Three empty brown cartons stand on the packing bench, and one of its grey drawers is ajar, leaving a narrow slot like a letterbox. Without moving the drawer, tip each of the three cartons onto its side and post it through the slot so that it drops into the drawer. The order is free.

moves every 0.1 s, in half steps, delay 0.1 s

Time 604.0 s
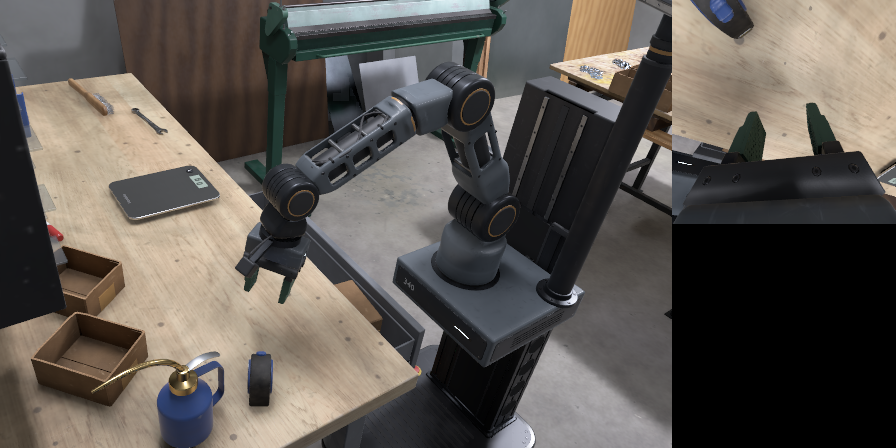C535 R488669432483598489404486523052e565593478

R424500465495470527500
R426500467498472527500
R426502467498472527500
R424506465499472528500
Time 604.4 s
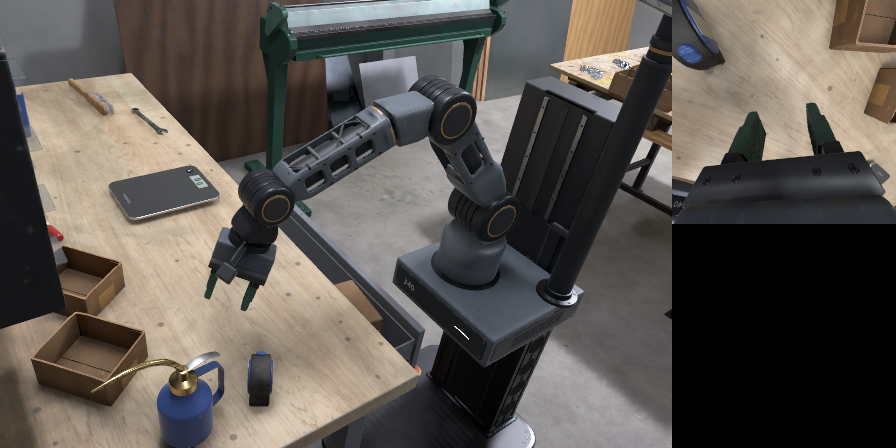C535 R472668425468593481405468502052e557598475

R423510467501472527500
R424514468504472528500
R427516468504472528500
R432522469504474528500
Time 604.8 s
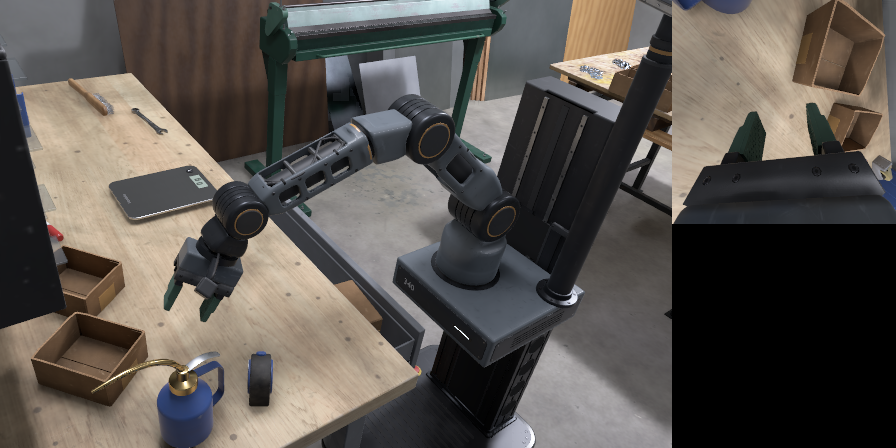C535 R456670418456586475415451483052e549607471

R438528473505476526500
R450532478506480521500
R465530484505484516500
R483520491
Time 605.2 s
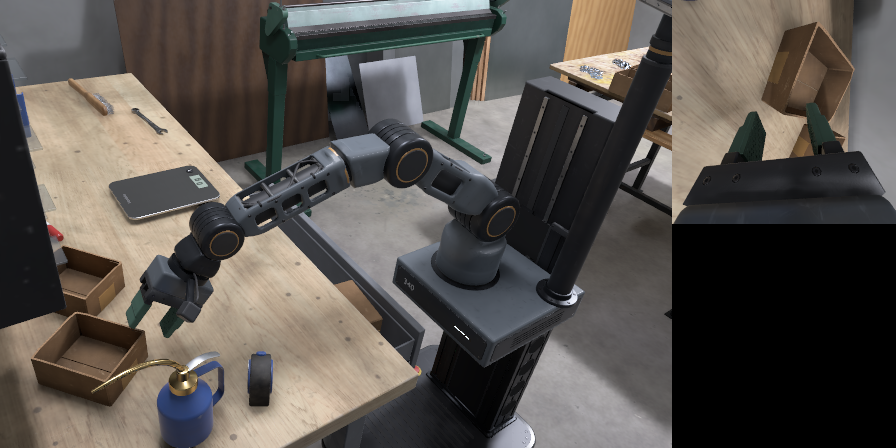C535 R443675412446578469429438466052e542617467

R495508497501498504500
hold
hold
R499518493
